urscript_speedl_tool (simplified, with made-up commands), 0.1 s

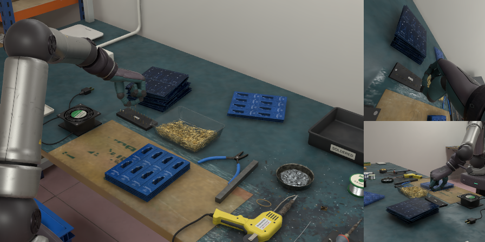R -137 764 1315, 26 94 -22, 76 -6 64, 0, tips 17 40 107, 19 51 109, 6 45 63, -10 42 56, -22 42 51. Base. Camera 821, 0 53 85, 100 1 0

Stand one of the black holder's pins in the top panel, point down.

speedl(in_tool([-0.202, -0.040, 0.052, 0.00, 0.00, 0.00]), a=5)
rq_move(255)
set_thumb([0.000, 0.000, 0.000])
set_index([0.000, 0.000, 0.000])
set_middle([0.000, 0.000, 0.000])
set_ring([0.000, 0.000, 0.000])
set_little([0.000, 0.000, 0.000])
set_base([0.000, 0.000, 0.00])
